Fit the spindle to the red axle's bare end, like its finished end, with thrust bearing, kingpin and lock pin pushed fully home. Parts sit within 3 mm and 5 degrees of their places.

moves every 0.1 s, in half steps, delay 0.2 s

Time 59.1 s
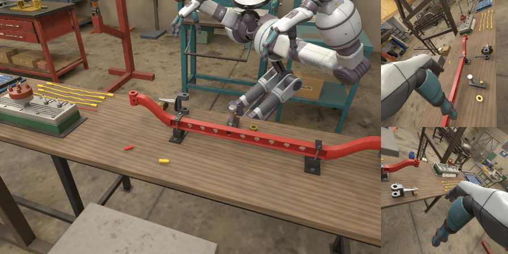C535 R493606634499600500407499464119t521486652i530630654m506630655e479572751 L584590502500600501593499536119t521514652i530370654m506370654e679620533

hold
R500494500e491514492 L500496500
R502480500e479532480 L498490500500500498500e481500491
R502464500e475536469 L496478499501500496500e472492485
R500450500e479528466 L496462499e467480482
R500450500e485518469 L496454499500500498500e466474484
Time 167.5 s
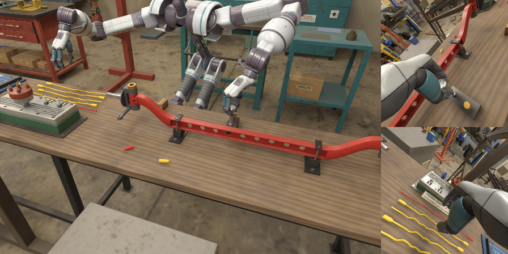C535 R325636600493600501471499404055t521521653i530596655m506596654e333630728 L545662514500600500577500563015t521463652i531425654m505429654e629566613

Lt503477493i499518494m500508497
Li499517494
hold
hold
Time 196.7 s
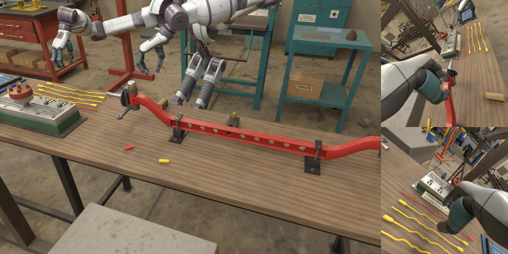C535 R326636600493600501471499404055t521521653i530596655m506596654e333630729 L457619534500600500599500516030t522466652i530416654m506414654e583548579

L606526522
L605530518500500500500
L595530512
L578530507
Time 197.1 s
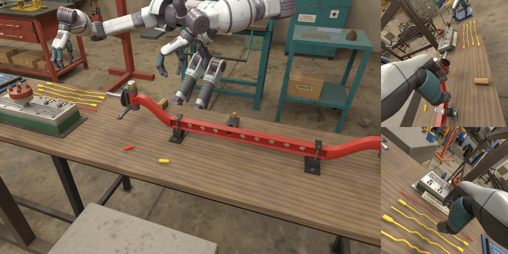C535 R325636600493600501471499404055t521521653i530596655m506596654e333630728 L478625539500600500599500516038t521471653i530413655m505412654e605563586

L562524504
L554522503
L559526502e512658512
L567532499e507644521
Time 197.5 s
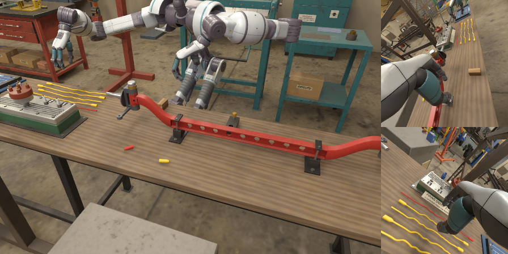C535 R325636600493600501471499404055t521521653i530596655m506596654e333630728 L494630540499600500599501516038t521471653i530413655m505412654e619592591

L578536497e508624534
L586538496e509618544
L595548492e505618552
L599554488
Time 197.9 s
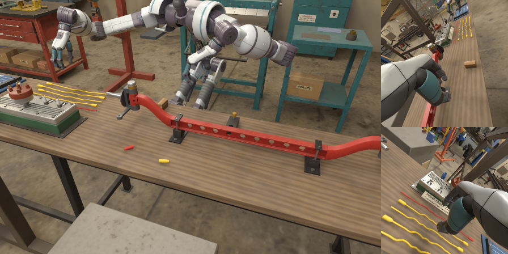C535 R325636600493600501471499404055t521521653i530596655m506596654e333630729 L507636541499600500599501516038t521471653i530413655m505412654e621624595

L600558482
L597560480
L593562477501498496500
L592564473
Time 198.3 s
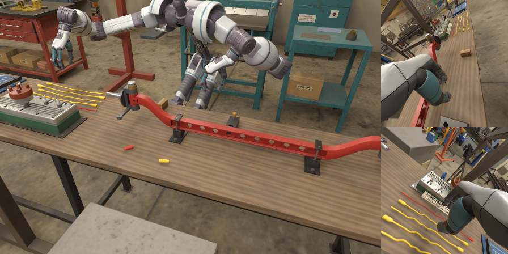C535 R325636600493600501471499404055t521521653i530596655m506596654e333630728 L527647538499600500599501515038t521471653i530413655m505412654e621647606

L588564470
L573556474
L554542479
L531524487
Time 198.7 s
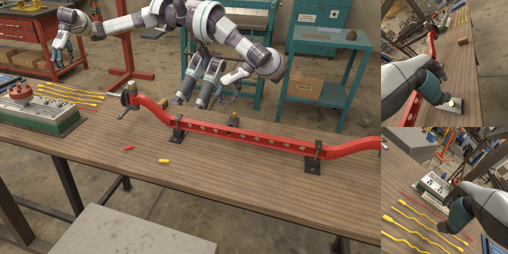C535 R325636600493600501471499404055t521521653i530596655m506596654e333630729 L545660533499600500599501516038t521471653i530413655m505412654e622658616

hold
hold
L500500500
L502502500
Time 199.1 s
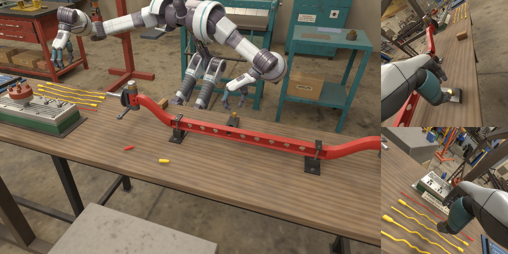C535 R325636600493600501471499404055t521521653i530596655m506596654e333630728 L550664531500600500599500516038t521471653i530413655m505412654e622661619

L504514501
L506528503
L504540503
L504544503i500501500m500501500
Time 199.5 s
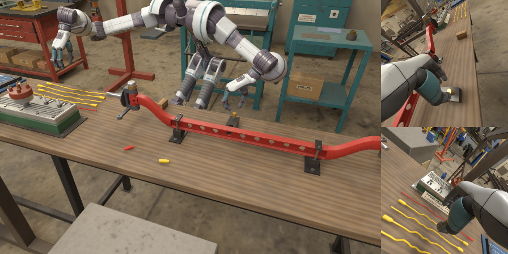C535 R325636600493600501471499404055t521521653i530596655m506596654e333630728 L551666531500600500599500516038t521471653i530413655m505412654e622661619

L502542500t500496500i500505500m500505500
L500534500
L500520500i500505500m500505500
Lt500497500i500505500m500505500
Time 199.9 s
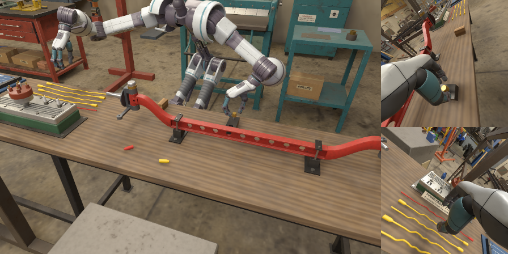C535 R325636600493600501471499404055t521521653i530596655m506596654e333630728 L551675532500600500599500516034t522469653i530415655m505415654e622665623

Li500505500m500505500
L500500500t500497500i500505500m500505500
Lt500497500i500505500m500505500
Lt500497500i500505500m500505500
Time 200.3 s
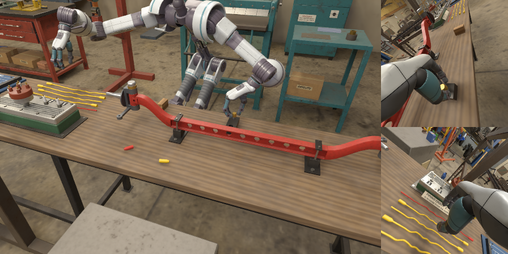C535 R325636600493600501471499404055t521521653i530596655m506596654e333630728 L551676532500600500599500516024t522466653i530421655m506421654e621666624

Lt500497500i500505500m500505500
Lt500497500i500505500m500505500
Lt499496500i500505500m500505500
Lt499501500i500506500m501500500
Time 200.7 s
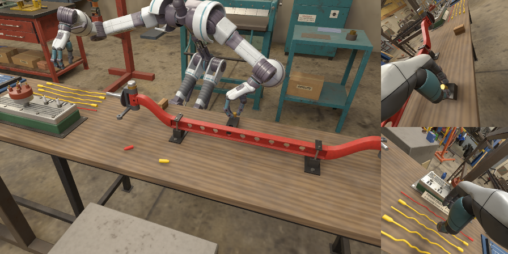C535 R325636600493600501471499404055t521521653i530596655m506596654e333630728 L551676532500600500599500516016t522463653i530427655m506427655e621666624

Li500506500m500499499
Lt500496499i500502499m500503499
Lt501489498i500504498m500506499
Lt502485496i499505497m500506498
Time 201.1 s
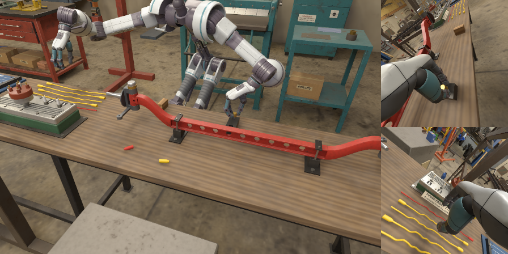C535 R325636600493600501471499404055t521521653i530596655m506596654e333630728 L551676532500600500599500516014t521464653i530433655m506427655e621666624

L500498500t501487497
L500480500i499506498m501506498
L500456500m501506498
L498438502t501488497i500507498m501507498
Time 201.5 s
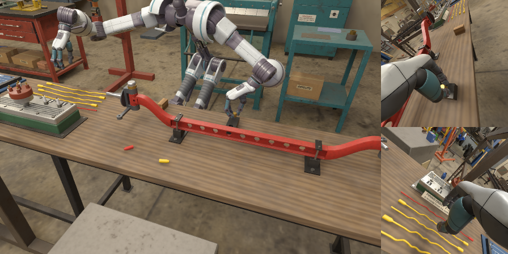C535 R325636600493600501471499404055t521521653i530596655m506596654e333630728 L551676532500600500599500516010t522460653i529432654m505428655e621666624

L491434503496502499500i500507497
L460446509484506499500t501486496i500508497m501508497
L426466518470510497500t501484495i500509496m501508496
L400484528460514495500
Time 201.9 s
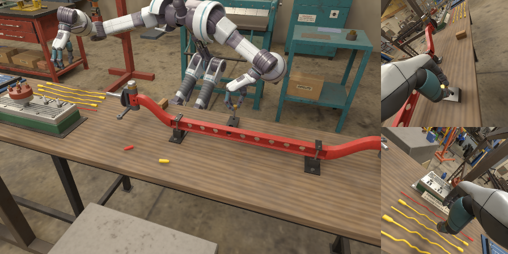C535 R325636600493600501471499404055t521521653i530596655m506596654e333630728 L550664532500600498599500515010t522461653i530433654m506429656e622662620

L392488528454516496500
L387492530452516498500m500509496
L388492528451516500500
L387492530453516502500
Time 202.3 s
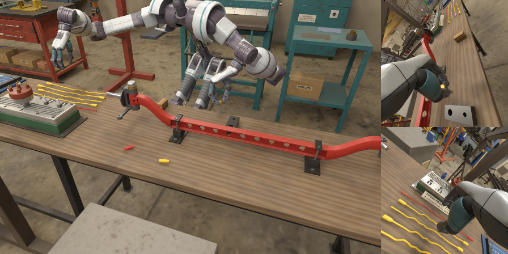C535 R325636600493600501471499404055t521521653i530596655m506596654e333630728 L530660536502595470600500506008t522460653i531434654m506428655e621663620

L388492528453516502500
L388494528453518504500
L390494528452518506500
L390494526452518508500e466540494
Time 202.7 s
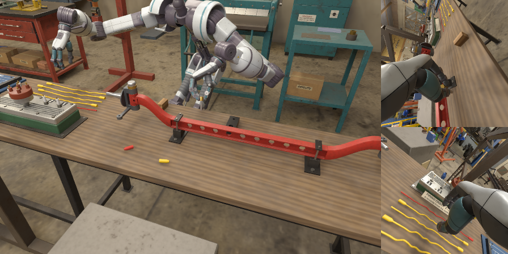C535 R325636600493600501471499404055t521521653i530596655m506596654e333630728 L507658540498580441600499496008t523459653i531435653m505429655e618666619

L390496526452516508500t500485496i499506498m501510495e456548495
L390496524452516508500e447558499
L390496524452518510500e440564506
L390498524453518512500e433574513
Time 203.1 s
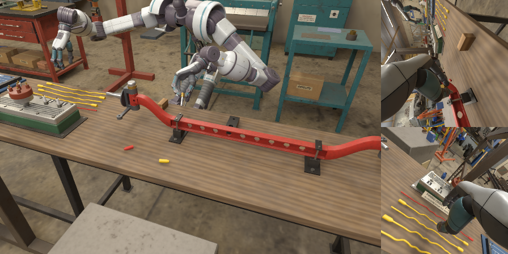C535 R325636600493600501471499404055t521521653i530596655m506596654e333630728 L484657544488557418599500485008t523459653i530434654m505429655e612672616

L388498524453518512500e428576518
L389496522453516514500e425574524
L393498520455516515500e427568526
L410500517462514512500e439554524
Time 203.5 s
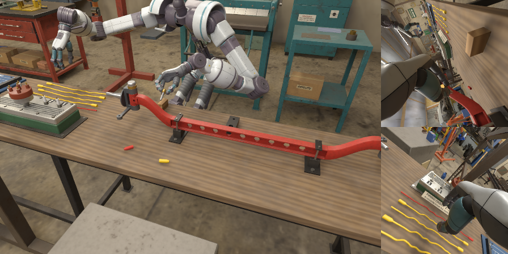C535 R325636600493600501471499404055t521521653i530596655m506596654e333630728 L461654548475526407596500474008t523459653i530434654m505429655e598686617

L431500513472512509500e457536517
L463500506483508505500
L485502504
L498502500t499485496
